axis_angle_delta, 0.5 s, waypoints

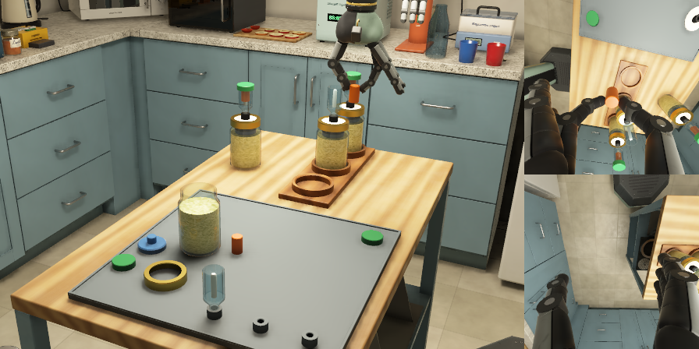R 492 -322 332, 0 0 -100, 0 100 0, 126, tips 0 -75 145, 23 74 147, 0 74 147, -23 74 147. L 539 258 275, 0 0 -100, 100 5 0, 17, tips 0 18 145, 23 -91 139, 0 -16 147, -23 -89 140. Base. Camera 314 1489 615, 30 -87 -40, -94 -33 1

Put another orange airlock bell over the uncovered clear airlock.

right position: 0.0 -0.1 0.0; rotation: 1.00 -0.05 0.03 0.1
left position: 5.9 -12.5 0.7; rotation: -0.15 0.10 0.98 1.1; gripper: 0.2; thumb: 0.0 -0.5 -0.2; index: 0.0 -0.1 0.0; middle: 0.0 0.7 -0.3; ring: 0.0 -0.5 -0.4
base: 0.0 0.0 0.0
